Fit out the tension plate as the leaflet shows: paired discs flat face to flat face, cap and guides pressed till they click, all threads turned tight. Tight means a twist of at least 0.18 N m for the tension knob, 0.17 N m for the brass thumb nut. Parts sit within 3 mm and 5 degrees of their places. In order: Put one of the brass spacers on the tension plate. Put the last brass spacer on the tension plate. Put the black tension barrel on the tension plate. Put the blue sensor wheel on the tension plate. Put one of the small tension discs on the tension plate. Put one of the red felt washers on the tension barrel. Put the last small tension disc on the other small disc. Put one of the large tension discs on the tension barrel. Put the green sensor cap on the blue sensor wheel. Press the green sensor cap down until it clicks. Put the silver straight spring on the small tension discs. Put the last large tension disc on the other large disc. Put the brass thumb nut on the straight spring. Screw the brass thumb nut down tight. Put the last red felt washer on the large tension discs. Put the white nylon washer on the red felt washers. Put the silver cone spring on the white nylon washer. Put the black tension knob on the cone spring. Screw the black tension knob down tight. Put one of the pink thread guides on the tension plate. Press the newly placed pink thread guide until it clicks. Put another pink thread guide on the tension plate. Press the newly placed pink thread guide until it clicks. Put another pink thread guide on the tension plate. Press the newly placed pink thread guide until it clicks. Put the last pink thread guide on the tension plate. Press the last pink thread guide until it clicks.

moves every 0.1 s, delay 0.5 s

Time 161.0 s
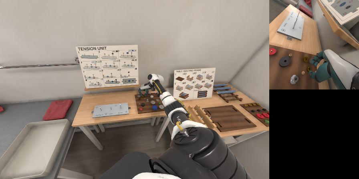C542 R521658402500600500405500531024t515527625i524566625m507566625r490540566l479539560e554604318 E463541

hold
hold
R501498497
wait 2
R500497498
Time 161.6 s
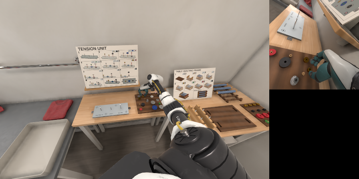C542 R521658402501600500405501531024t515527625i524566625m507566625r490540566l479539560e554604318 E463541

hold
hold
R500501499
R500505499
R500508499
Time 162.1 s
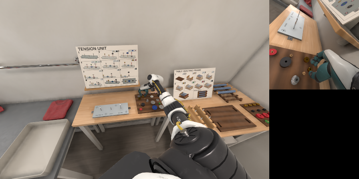C542 R521658402501600500405501531024t515527625i524566625m507566625r490540566l479539560e554604318 E463541

R500509498
R500508498
R500506498t500504500i500498500m500497500
R500502499t500506500i500496500m500496500
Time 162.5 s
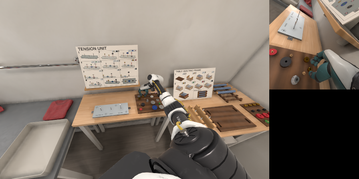C542 R521659402500600500405501531024t515527625i524566625m507566625r490540566l479539560e554604318 E463541

R500500498m500496500
Rt500505500i500496500m500496500
Rt500505500i500496500m500496500
Rt500505500i500496500m500495500
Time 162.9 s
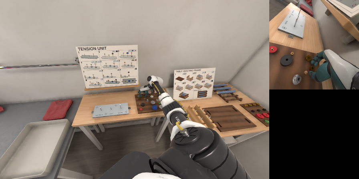C542 R521663402500600500405501531024t515528625i524566625m507566625r490540566l479539560e552605318 E463541

R500498499t500500499i500496500m499500500
Rt500499499i500496500
Rt500505499i499500500m500498499
Rt501511497i499499499m500495498r500500498l500500498
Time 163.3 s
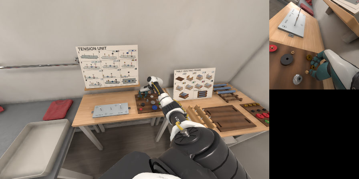C542 R521664402500600500405501531012t515534625i524561625m507561625r490540566l479539560e552605318 E463541

Rt501513497i499498499m500494498r500500497l501500497
Rt500510497i500496498r500500497
R499492498r500500497l501501497
R500484497r500500497
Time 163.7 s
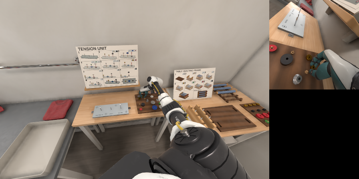C542 R522664402501600500405501531010t515534624i524558625m506560625r490540566l479539560e552605318 E463541

R500480493500499500500i499496499r500500497l500500498
R499480485500498500500r500500497l500500498
R496485471500497500500
R493490458500497500500m500494497r500501497l500501498
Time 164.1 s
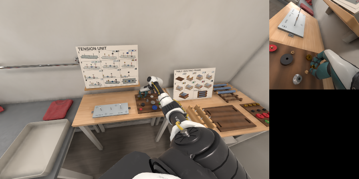C542 R521664402500600500405501531007t516537624i524559625m506560625r490540563l479539557e552605318 E463541

R487494451500497501500t500510497i499495498m500493497l500501498
R481496450499496501500t500512496m500492497
R473495453499495501500r500501499l500501499
R466492461499495500500l500501499
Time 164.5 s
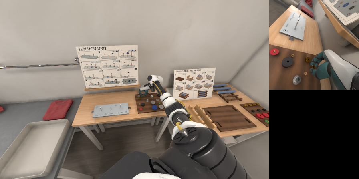C542 R521657399501600500405501530007t516537624i524559625m506560625r490540560l479540554e558605316 E463541

R459489469499496500500r499501499
R455486475500496500500r499501499
R452485479500495500500
R451487483500495500500
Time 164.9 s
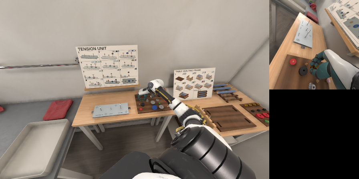C542 R514655378501600500403501524007t516537624i524558625m506559625r490541557l478541552e575606303 E463541

R450489485500496500500
R450490486500496500500
R449492488500496500500
R448494490500495500500
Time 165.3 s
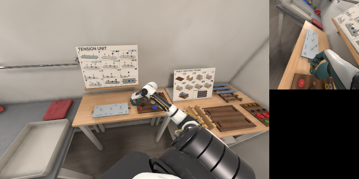C542 R497650365500600500402500517007t516537624i524558625m506559625r490542556l478542551e563618299 E463541

R447496494500496500500
R448497498500496500500
R448498502500496500500
R449499505501497500500
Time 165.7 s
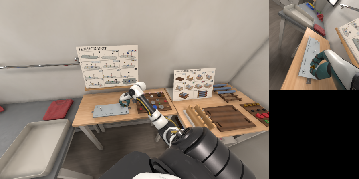C542 R476646359500600500401500511007t516537624i524558625m506559625r490542556l478542551e535627296 E463541

R449500507501497500500
R452502508501496500500
R462505507501496501500
R477507504501497501500
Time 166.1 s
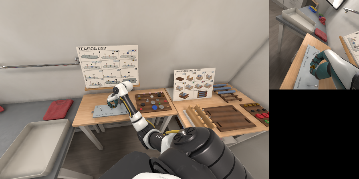C542 R456645357500600499400500505007t516537624i524558625m506559625r490542556l478542551e515626295 E463541

R490505502
R497501500
R500499499
hold
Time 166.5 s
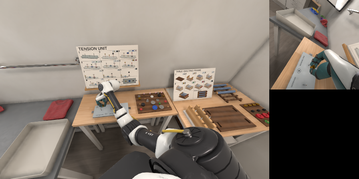C542 R433647361501600499400501499007t516537624i524558625m506559625r490542556l478542551e493614298 E463541

hold
hold
Rm499492496r500501500
hold
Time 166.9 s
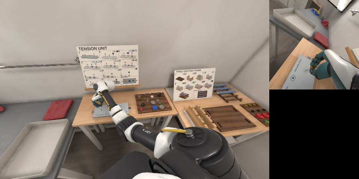C542 R429649362500600500400500497007t516537624i524558625m506559625r490542556l478542551e492613299 E463541

R500499500
hold
R500498499
hold
hold
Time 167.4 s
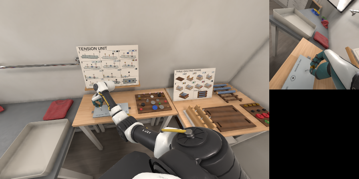C542 R429649362500600500400500497007t516537624i524558625m506559625r490542556l478542551e492613298 E463541

R500500499
R500501499
R500502499
R500502498
R500503498
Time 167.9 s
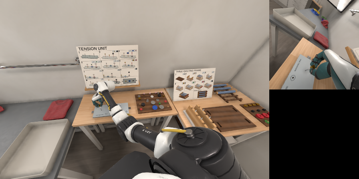C542 R429649362500600500400500497006t516537624i524558625m505559625r490543556l478542551e492613299 E463541

R500503499
hold
hold
hold
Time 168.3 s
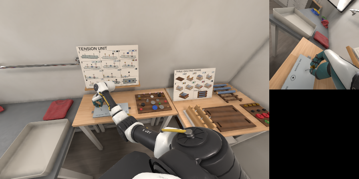C542 R429651362500600500400500497006t516537624i524558625m505559625r490543556l478542551e492613299 E463541

R500507498
R500517498
R500522499t499508498i499497500m501494498
R500520499
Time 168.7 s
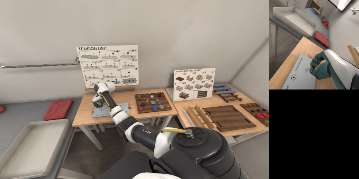C542 R429652362500600500400500497006t516537624i524558625m505558625r490543556l478542551e492613299 E463541

R500516499i499497499
R500511498t500507498i500498499m500495498
Rt500503499i500499500m499498499
R500500498t500499500i500501500m500501500
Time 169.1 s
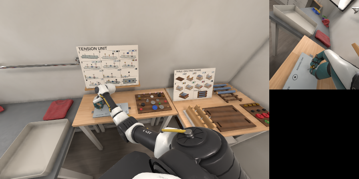C542 R429658362500600500400500497007t516537624i524558625m506559625r490543556l478542551e493614298 E463541

Rt500497500i500503500m500503500
R500499499t500495500i500506500m500505500
Rt500492499i500509500m500508499r500500503l501498502
Rt500494500i500505500m500504500r500499504l500499503
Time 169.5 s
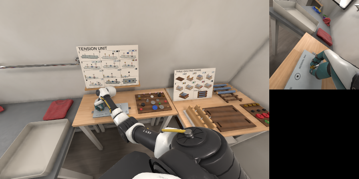C542 R429664362500600500400500497008t516536625i524558625m506559625r490543556l478542551e493614298 E463541

Rr500498507l501498505
Ri500499500r500499504l500499503
R500496499t500501500r500501503l501498503
R500486499500502500500r500500502l501499503
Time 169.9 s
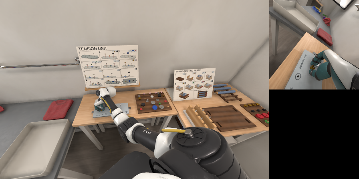C542 R429664362500600500400500497019t515531625i524564625m506564625r490543557l478542551e493614298 E463541

R501473499500505500500r500500502
R503464498500510500500l500500502
R507461498500515500500r500499501
R513465498500518500500r500499501
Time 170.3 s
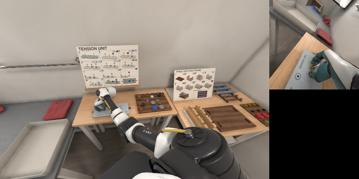C542 R429664362500600500400500497024t515527625i524566625m506566625r490541563l478539556e493614298 E463541

R520473498500519499500
R528483498499519499500r500500501
R535489499500519500500
R543493500500519500500
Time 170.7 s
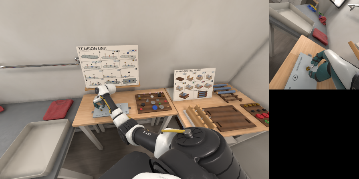C542 R430652362500600500400500508023t515528625i524566625m506566625r490541565l479539559e493615296 E463541

R549496501500518499500
R552498502500517499500
R553499502500516500500
R554499503499515500500
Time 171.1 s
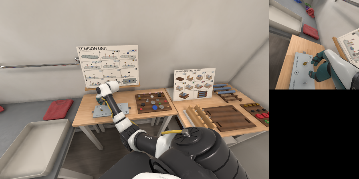C542 R442642362500600500408500539023t515528625i524566625m506566625r490540566l479539559e499622290 E463541

R554499504499515499500
R553500506500515499500
R553501508500515500500
R553501510500514500500
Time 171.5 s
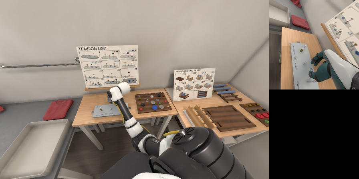C542 R464642364500600500422500562023t515528625i524566625m506566625r490540566l479539559e516629287 E463541

R553502512500514500500
R552503516500515500500
R549503520500516500500
R546505525500517499500
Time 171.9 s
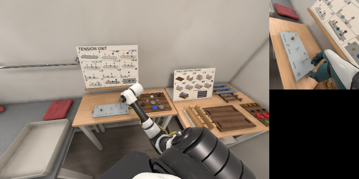C542 R487642367500600500438500578023t515528625i524566625m506566625r490540566l479539559e542630289 E463541

R542506530500517499500
R538507536500518500500
R535507540500519500500
R531507540501519499500
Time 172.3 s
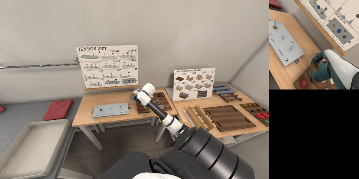C542 R510644374500600500456500590023t515528625i524566625m506566625r490540566l479539559e571617293 E463541

R529507538501519499500
R527507533500519499500
R527505528500519499500
R528503520501519499500
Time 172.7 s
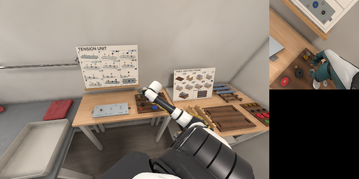C542 R525647387499600499478501598023t515528625i524566625m506566625r490540566l479539559e577610297 E463541

R530502514501519499500
R532501508501519499500
R533500503500519500500
R532500499500518500500
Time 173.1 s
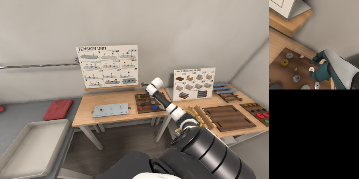C542 R540651404500600499510501599023t515528625i524566625m506566625r490540566l479539559e567611304 E463541

R532501496500519499500
R530502495500519499500
R528502494500519499500
R523504493500519500500
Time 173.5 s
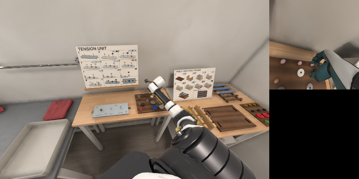C542 R554652408500600499538501593023t515528625i524566625m506566625r490540566l479539559e566609307 E463541

R519506494500519500500
R513509495500518499500
R508510496500517499500
R503506498500510499500
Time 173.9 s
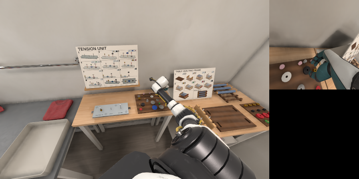C542 R567653407500600499562500578023t515528625i524566625m506566625r490540566l479539559e569608307 E463541

R500500499
hold
R500498498500500500500
hold
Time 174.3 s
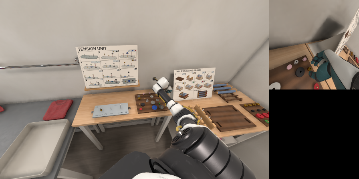C542 R573657405500600500581500559023t515528625i524566625m506566625r490540566l479539559e564609309 E463541

hold
hold
hold
R499497499
hold
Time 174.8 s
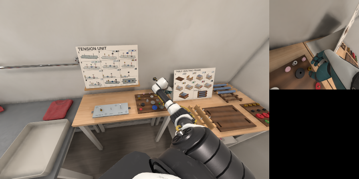C542 R574658405500600499583500556023t515528625i524566625m506566625r490540566l479539559e563609310 E463541

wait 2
R499502499
R499505499
R499508499
R499509499
R499508498
R500505498t500506500i500495500m500495500
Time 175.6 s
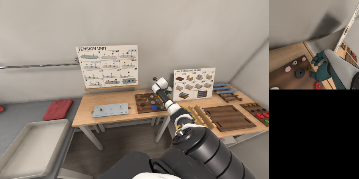C542 R574658405500600499583500556023t515528625i524566625m506566625r490540566l479539559e562609310 E463541

R500502499
Rt500506500i500495500m500495500
Rt500506500i500495500m500495500
Rt500506500i500495500m500495500
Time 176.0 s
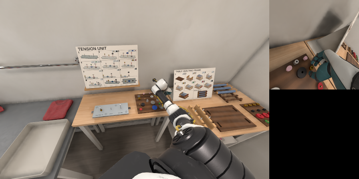C542 R573662405500600499583500556023t515528625i524566625m506566625r490540566l479539559e560611310 E463541

Rt500502499i500495500m500499500
Rt500506498i499498499m500498498
Rt501511496i499497498m500495497r500500498l500501498
Rt501514495i499496498m500494497r500500497l501500497
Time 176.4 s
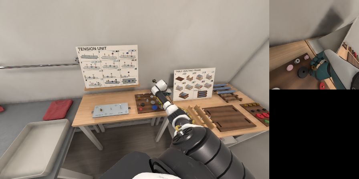C542 R573664406500600499583500556012t515534625i524560625m506561626r490540566l479539559e560611310 E463541

Rl501501497
Ri499495498r500500497l501501497
R500497498i498494498m499493497r500500497
R500491498l500500498
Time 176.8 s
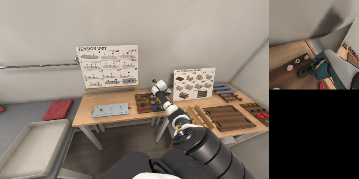C542 R573664406500600499583500556010t515534625i524557626m506559626r490540566l479539559e560611310 E463541

R500484499500499500500t500512496r500500497l500500498
R498483499500496500500l500500498
R496485498500491500500
R491486497500487500500r500501498l500501498
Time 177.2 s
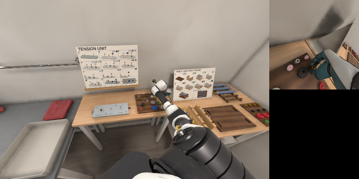C542 R573664405500600499583500556007t516537624i524558625m507559625r490540563l479540556e560611310 E463541

R485485496500483500500
R476487495500481501500
R470489494500481501500r500501499l500501499
R464493492500481500500
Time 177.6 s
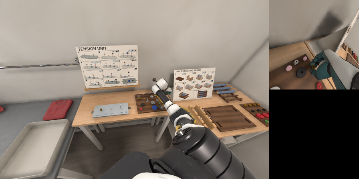C542 R573659405500600499580500560007t516537624i523558625m506559625r490540559l479540553e564609309 E463541

R460495492500481500500
R458497490500481501500t499512497r499501499
R456497489500481501500
R456500487500481500500
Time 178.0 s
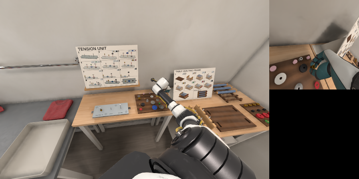C542 R567654404500600500565500576007t516537624i523558625m506559625r490541557l478541551e570608306 E463541

R457501486500481500500
R459502484500481500500
R462502483500481501500
R464502481500481501500
